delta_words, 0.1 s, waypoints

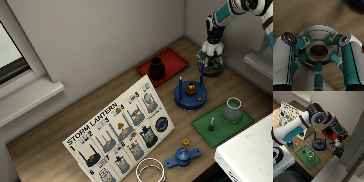R 260 998 929, 0 100 -1, -60 1 80, 52, tips 0 -33 146, 32 -10 146, 20 28 146, -20 27 146, -31 -10 146. Base. Camera 1065, -9 78 61, 99 12 0

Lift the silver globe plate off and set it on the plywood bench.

R left 1 down 39 tipaway 0 close 15t500516493i479507490m487482490r515483491l520504491 B500500500
